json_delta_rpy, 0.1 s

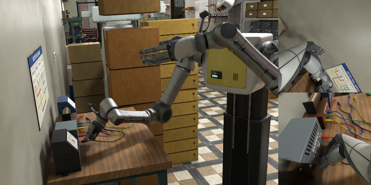R 679 -473 39, 70 -6 -71, -49 -77 -42, 1, tips 18 38 123, 19 61 124, 7 48 68, -11 46 60. L 646 21 540, 19 -98 -8, -95 -20 24, 104, tips 9 10 133, 25 -112 135, 7 -113 135, -11 -113 131. Base. Camera 1360 723 656, -65 -72 -27, -73 68 -6

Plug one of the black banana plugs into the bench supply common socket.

{"right": {"position": {"x": 2.0, "y": -1.5, "z": -0.6}, "grip": 0.00}}
